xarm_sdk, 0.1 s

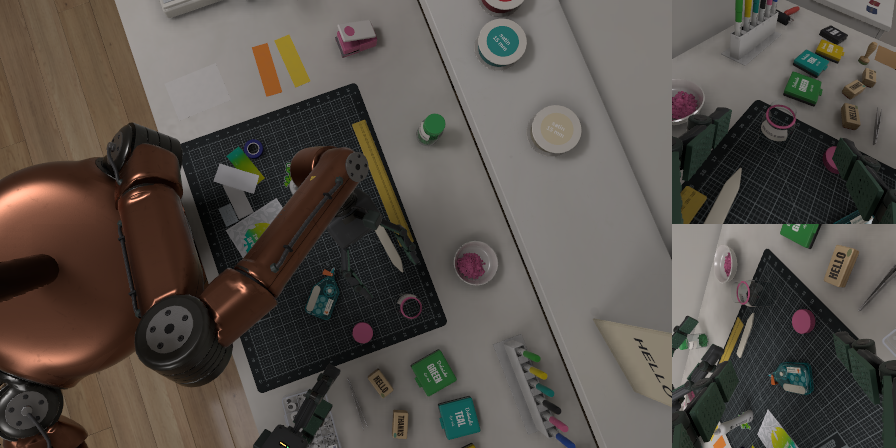R 614 -13 178, 20 68 -71, 19 -73 -65, 99. L 631 238 151, 75 -40 -53, -47 -88 0, 104. Camera 536 203 1067, -5 9 -100, 91 42 0
right.set_servo_cartesian([614.2, -13.0, 178.1, -137.2, -15.8, 0.3])
right.set_gripper_position(610)
left.set_servo_cartesian([630.6, 237.9, 150.8, -179.6, -57.9, -28.3])
left.set_gripper_position(642)

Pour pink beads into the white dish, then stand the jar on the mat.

finish()
